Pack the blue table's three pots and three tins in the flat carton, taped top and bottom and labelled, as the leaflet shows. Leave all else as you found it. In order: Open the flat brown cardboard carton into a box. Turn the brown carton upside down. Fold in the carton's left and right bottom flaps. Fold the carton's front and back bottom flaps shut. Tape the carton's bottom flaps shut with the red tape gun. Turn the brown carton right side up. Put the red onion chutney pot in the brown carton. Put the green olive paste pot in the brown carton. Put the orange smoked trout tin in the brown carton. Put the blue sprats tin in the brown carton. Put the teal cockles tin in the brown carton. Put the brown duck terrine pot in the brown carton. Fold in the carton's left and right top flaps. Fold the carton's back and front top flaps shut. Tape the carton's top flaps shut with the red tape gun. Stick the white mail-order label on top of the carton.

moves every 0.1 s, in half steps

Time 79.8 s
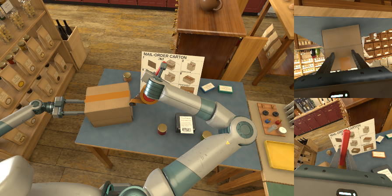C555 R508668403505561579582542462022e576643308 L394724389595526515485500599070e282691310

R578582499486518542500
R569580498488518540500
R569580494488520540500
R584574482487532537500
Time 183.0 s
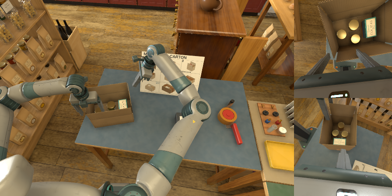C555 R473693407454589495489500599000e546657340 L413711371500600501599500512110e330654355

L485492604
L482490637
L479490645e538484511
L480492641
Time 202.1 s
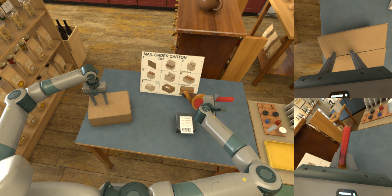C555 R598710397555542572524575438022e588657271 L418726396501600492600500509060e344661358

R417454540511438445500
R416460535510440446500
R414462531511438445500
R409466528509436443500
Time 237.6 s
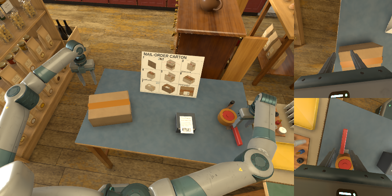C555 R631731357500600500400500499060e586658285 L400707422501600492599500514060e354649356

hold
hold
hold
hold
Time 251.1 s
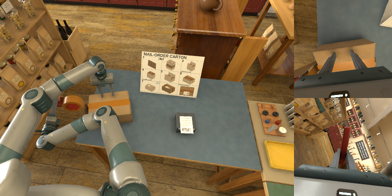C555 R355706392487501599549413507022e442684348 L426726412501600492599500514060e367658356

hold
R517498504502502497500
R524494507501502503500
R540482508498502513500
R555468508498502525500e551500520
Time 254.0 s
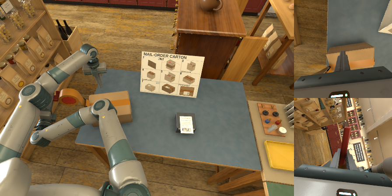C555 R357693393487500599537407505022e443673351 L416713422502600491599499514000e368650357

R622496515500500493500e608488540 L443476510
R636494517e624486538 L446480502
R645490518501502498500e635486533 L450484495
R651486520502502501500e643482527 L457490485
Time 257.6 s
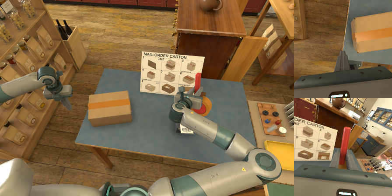C555 R566681391558536574582475448022e587649282 L379707377501600496599500513000e305650339

R582518457513570552500
R578526456514568551500
R572534457515566549500
R570542458515566546500
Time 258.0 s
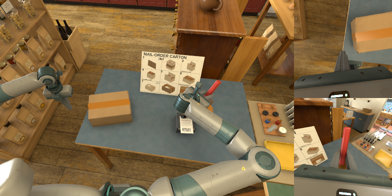C555 R581687383570551550556505417022e587649283 L379707377501600496599500513000e305650339

R570552458517568546500
R570560458519570544500
R571566456520572545500
R570568458520572545500
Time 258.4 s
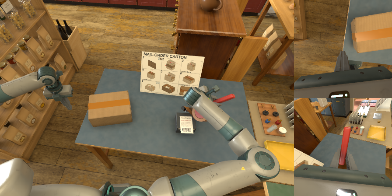C555 R594698376570567526511526404022e587650283 L379707377501600496599500513000e305650339

R567570458520572545500e501502491
R566572460521572543500e501502491
R565572462521572543500e503504492
R565574462521574543500e502508494
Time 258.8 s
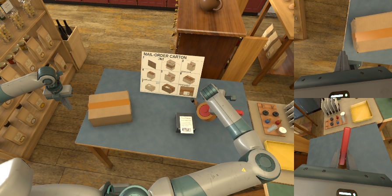C555 R606710370559581508465534413022e587651281 L379707377501600496599500513000e304650339

R564576463521574543500e502508497
R562576465522574542500e501508498
R562578465522574542500e499510504
R561578467521572541500
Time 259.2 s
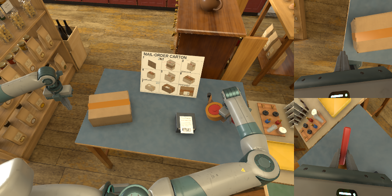C555 R619727363533594496418526450022e587652281 L379707377501600496599500513000e304650339

R559574470521568541500
R556572475517562538500
R548570479516554533500
R535568485512542525500
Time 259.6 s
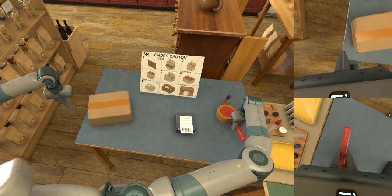C555 R630742358507600498401507490022e586656285 L380707377501600496599500513000e304650339

R518562491
R505552496505508503500
R497536498
R495520497
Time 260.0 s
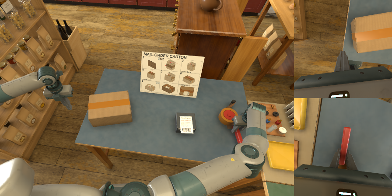C555 R632753357502600500400502500022e584661290 L379708377501600496599500513000e304650339

hold
R498498496
R498498499502500501500
hold
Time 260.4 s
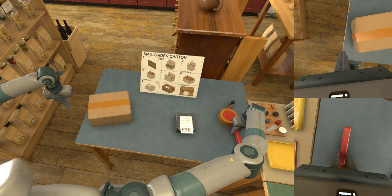C555 R632754357501600500400501500022e584661290 L379707377501600496599500513000e304650339

hold
hold
R497494498
hold
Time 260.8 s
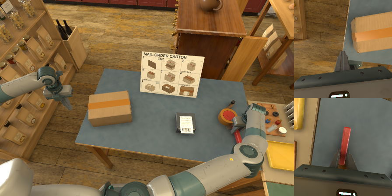C555 R632754357501600500400501500022e584661290 L379708377501600496599500513000e305650339

hold
hold
R497494498501500498500
hold
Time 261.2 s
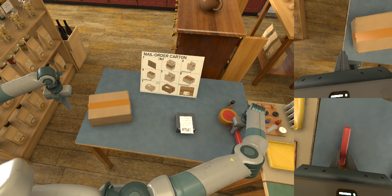C555 R632754357501600500400501500022e584661289 L379707377501600496599500513000e304650339

hold
hold
R499496497502500501538 L506510466
R501496498502498504500 L516520434
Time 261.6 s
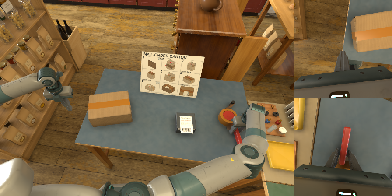C555 R632754357501600500400501500055e585661289 L380709374501600496599500513000e304650339

R499478497 L523530402
R498452499 L525532396
R498428499499498497500 L518524420
R496418499498492492500 L508512457
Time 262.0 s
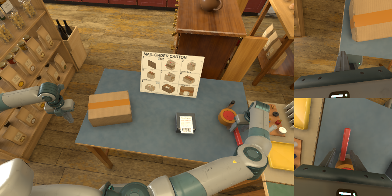C555 R632746357501600501400501499060e585659288 L384714358500600497599500513000e302654337

R492434504496474481500 L500502486
R489458509492454468500
R487478513489440459500
R487484513486436457500
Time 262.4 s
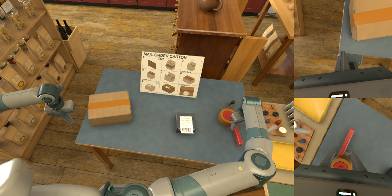C555 R631738359521598499407520470060e587655282 L384714358501600496599500513000e302654337

R485484514483434454500 L499498497
R484484516481432453500
R485484519478430454500
R484484520476430453500
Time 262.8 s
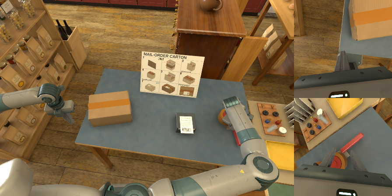C555 R629736362548587502437536431060e588655279 L384714357501600496599500513000e302654337

R482482519474430453500
R482482519472432452500
R482480519469434453500
R481480521468434452500
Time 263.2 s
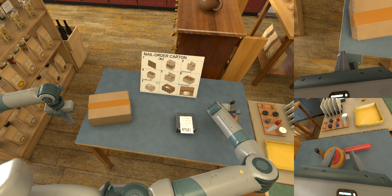C555 R626733366569571513484533407060e588656278 L384714357501600496599500513000e302654337

R478480521468436452500e501500506
R477480523466436450500
R477480523465438448500
R475482522464440446500
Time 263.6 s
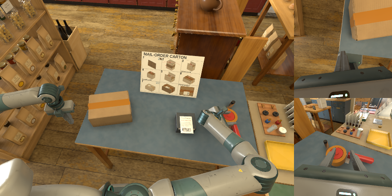C555 R622730371580551530530509405060e588657277 L384714357501600496599500513000e302654337

R475482522464442446500
R475480522463444444500
R474480521465448445500
R472482520465452445500
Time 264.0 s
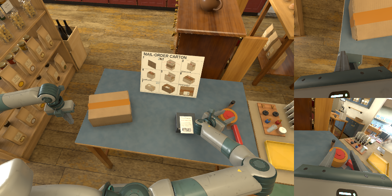C555 R618727375581533548557473423060e588658276 L384714357501600496599500513000e302654337

R473482523464452442500
R470482523464452439500
R468482522463454436500
R467482521464456435500
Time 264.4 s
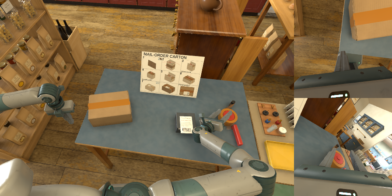C555 R613725380574517566558435452060e589659275 L384714357501600496599500513000e302654337

R468482522464456432500
R468484522465458430500
R467486521466460429500
R465486520469460428500
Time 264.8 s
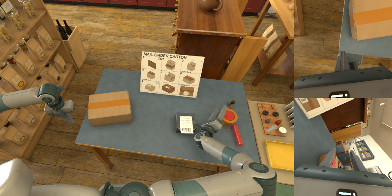C555 R607722384559504581531407482060e589660273 L384714357501600496599500513000e302654337

R466486518470462427500
R464486517470464427500
R464486517471466425500
R464486517472468423500
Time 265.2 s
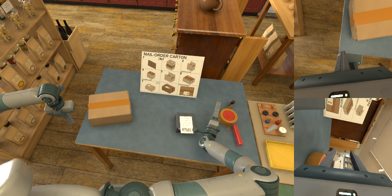C555 R601720388540498592487401504060e589660270 L384714357501600496599500513000e302654337

R464488517476468421500
R465490515476470421500
R467492514479472423500
R469492513481474424500
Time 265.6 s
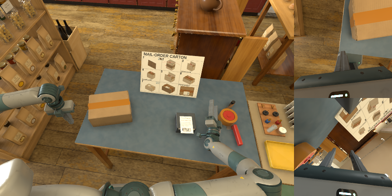C555 R595719391521498598440421511060e590659267 L384714357501600496599500513000e302654337

R468492515482472423500
R468490515482472420500
R468492512483474418500
R469492510486474418500
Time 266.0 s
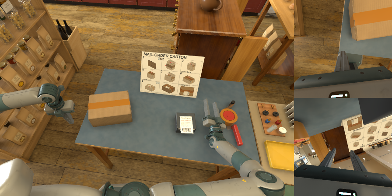C555 R590718394505503600408461506060e590658265 L384714357501600496599500513000e302654337

R468492512488474417500
R469494513488476417500
R469494513490476416500
R471494511491476417500
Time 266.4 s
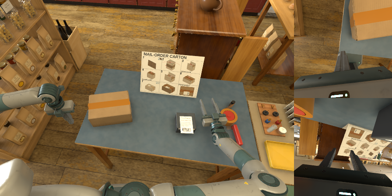C555 R584718397493512599401513492060e590657263 L384714357501600496599500513000e302654337

R471492511491476417500
R469494510493476418500
R457496507497480423500
R440498503502482433500
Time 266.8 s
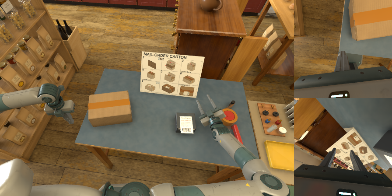C555 R578717399488521597422558478060e591656263 L384714357501600496599500513000e302654337

R417498497505488446500
R402500492508492457500
R390500488509494465500
R381502487509494465500
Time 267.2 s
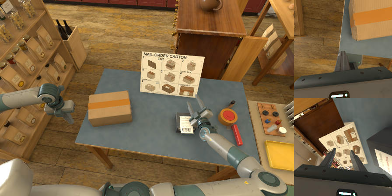C555 R561718398488520597441578477060e590656265 L384714357501600496599500513000e302654337

R371502487511492462500e492512550 Le501502503
R362502486514492458500e490514565
R355502486515492457500e484518581
R351504484515492457500e478524594 Le503496499
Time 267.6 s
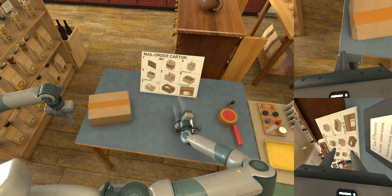C555 R536719396488515598464592482060e589659275 L384714357501600496599500513000e302655337

R350502486513492456500e468530604
R351502484512492457500e461530611
R354502483514492458500e449538618
R372502486512494465500e446534611
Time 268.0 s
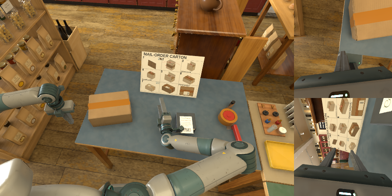C555 R509720394487510599491599488060e582664294 L384714357501600496599500513000e302654337

R397502488510496471500
R438500492
R473498494503498492500
hold
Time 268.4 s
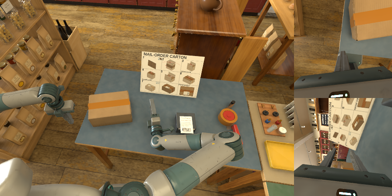C555 R499720393487509599501600491060e576668306 L384714358501600496599500513000e302654337

hold
hold
hold
hold
R496498499
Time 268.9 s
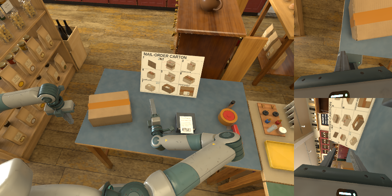C555 R499720393487509599501600491060e576668305 L384714357501600496599500513000e302654337

R494498498
hold
hold
hold
hold
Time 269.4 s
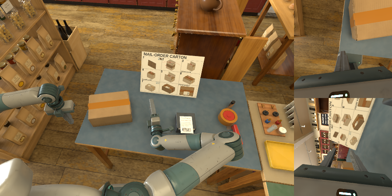C555 R499720393487509599501600492060e576669306 L384714357501600496599500513000e302654337

B499501493
B498503479
B498506463
B497508450
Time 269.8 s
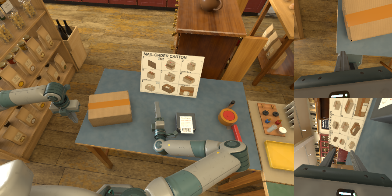C555 R509720386495509599500600491060e579669296 L392714359501600496600500505000e307654344

B496510440
B495511433
B496511430
B496510431
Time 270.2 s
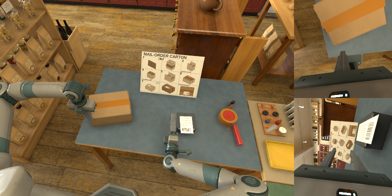C555 R530720367512509599499600492060e583669263 L411714361500600496599500488000e326654363

B496510436
B496509444
B497507456
B498504471
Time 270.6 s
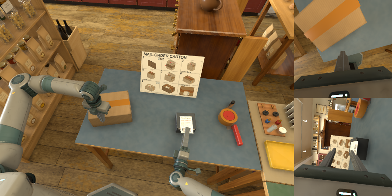C555 R549720344529508595497600492060e582669234 L430714360499600496595500470000e346654376

B499502487
hold
hold
hold
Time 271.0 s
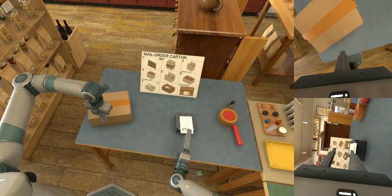C555 R550720343531509595497600492060e582669230 L431714360499600496595500469000e349654377

hold
R498516499500500500470
R499536502
R498556506
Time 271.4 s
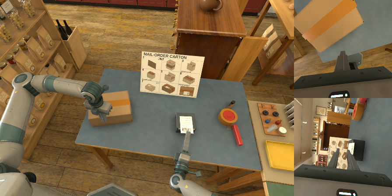C555 R550724343531509595497600492030e581670231 L431714360499600496595500469000e349654377

R499564512
R502560518
R504548527
R506528533
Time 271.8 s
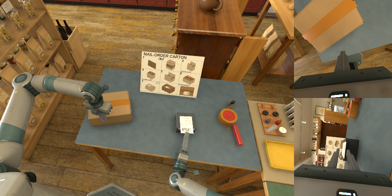C555 R551735347531508595497600492030e579676237 L431714360499600496595500469000e349654377

R506512533e494502534
R507502529
R505500521
R503500509
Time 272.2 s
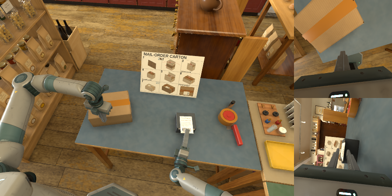C555 R552736352531508595497600492030e579677242 L431714360499600496595500469000e349654377

hold
hold
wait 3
R498498496
hold
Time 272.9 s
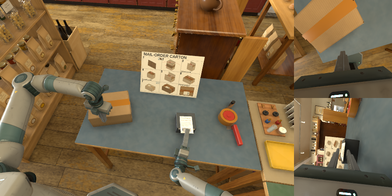C555 R552736352531509595497600492030e579677242 L431714360499600496595500469000e348654377

hold
hold
R498498499500500500470
hold
hold
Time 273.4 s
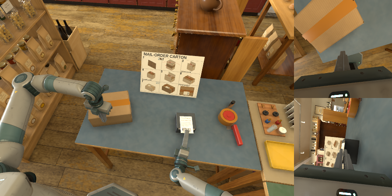C555 R552736352531509595497600492000e579677242 L431714360499600496595500469000e348654377

hold
R498496499
R498484499
R498470499
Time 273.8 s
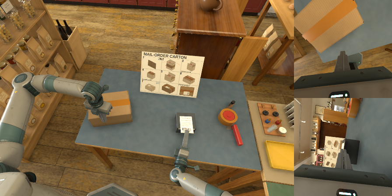C555 R552735352531508595498600492000e579676242 L431714360499600496595500469000e348654377

R498454499
R497444498
R493438500498502506500
R488440504498506513500
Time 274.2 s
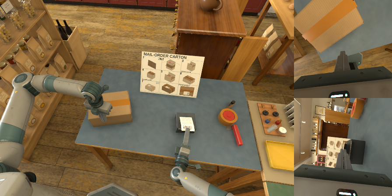C555 R552727352531509595496600491000e580672239 L431714360499600496595500469000e348654377

R474446509497516537500e500476524
R457454517495526557500e495480554
R443460520494532573500e486486575
R436464520493538578500e479490587
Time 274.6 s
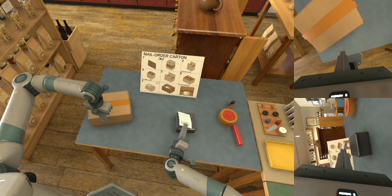C555 R546718355538522590465593492000e580668245 L431714360499600496595500469000e349654377

R436466517493540578500e473488593
R437468515494544576500
R438470513496546574500
R437470515497548573500
